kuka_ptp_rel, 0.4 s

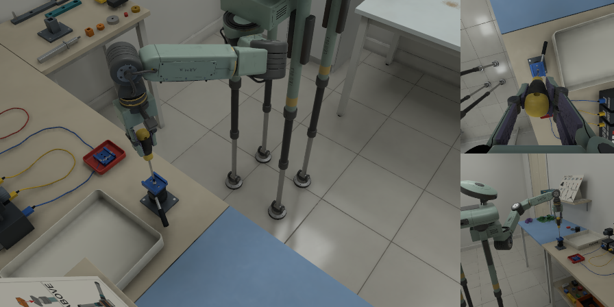R joints -56 118 79 79 63 104 -106, 746 101 265, 0 0 -100, 97 -23 0, 31. Torso joints 611. Base. Camera 1116 716 1025, -48 -43 -76, -65 76 -1

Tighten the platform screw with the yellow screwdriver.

PTP_REL {A1 -0.22, A2 2.07, A3 2.72, A4 0.36, A5 -2.37, A6 -2.23, A7 -41.17}
GRIP(21.7)
